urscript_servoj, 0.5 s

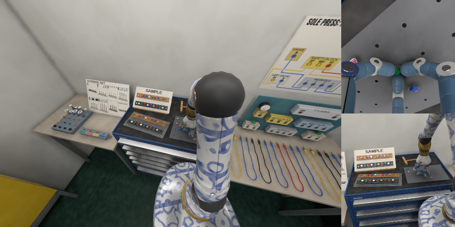R joints -15 15 -25 128 10 39 -17, 403 -48 979, 0 0 -100, 100 0 0, 10, tips 0 -14 133, 11 6 134, -11 6 134. Torso joints 581. Base. Camera 18 138 1605, 66 -11 -74, -17 -99 0
servoj([-0.2607, 0.2644, -0.4419, 2.2257, 0.1769, 0.6844, -0.3024])
rq_move(236)
set_thumb([0.000, -0.014, 0.133])
set_index([0.011, 0.006, 0.134])
set_middle([-0.011, 0.006, 0.134])
set_torso([0.581])
set_base([0.000, 0.000, 0.0000])

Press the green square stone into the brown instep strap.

servoj([-0.3279, 0.2055, -0.4500, 2.1586, 0.1221, 0.8041, -0.1541])
rq_move(255)
set_thumb([0.000, -0.011, 0.130])
set_index([0.007, 0.004, 0.130])
set_middle([-0.007, 0.004, 0.130])
set_base([0.000, 0.000, 0.0001])
